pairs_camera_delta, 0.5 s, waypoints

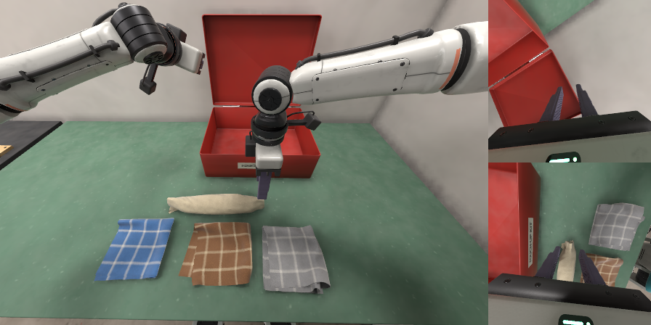R 47 64 462, 0 70 72, -2 72 -70, 48. L -153 -304 511, 5 -40 92, -93 -36 -11, 34. Base. Head 0 46. Camera 1279, 0 -70 -72

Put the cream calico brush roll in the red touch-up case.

R: position x=+0 y=+0 z=+0 | L: position x=-21 y=+93 z=-34 rotation rx=-17.5 ry=-4.1 rz=+19.2 grip=+3 | base forward=+0 left=+0 turn_left=+0.0 | head pan=+0.1 tilt=+0.1
